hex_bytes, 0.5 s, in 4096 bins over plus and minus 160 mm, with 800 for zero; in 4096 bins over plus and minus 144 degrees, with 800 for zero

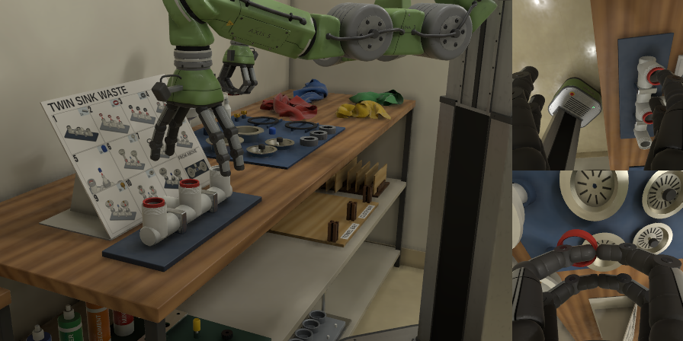R -59 331 1777, -8 99 -11, 84 1 -55, 0, tips 18 -9 130, 18 6 130, -18 6 130, -18 -6 130. L -98 280 940, 0 100 0, -83 0 56, 126, tips 18 74 147, 18 -74 147, -18 -74 147, -18 74 147. Base. Camera 492, 0 31 95, 100 0 0

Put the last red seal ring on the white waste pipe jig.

2FCAFE92580880084EFFF8008008008008008008008008008008008008037FD802800800800000800800800800800800800800800800800800800800800
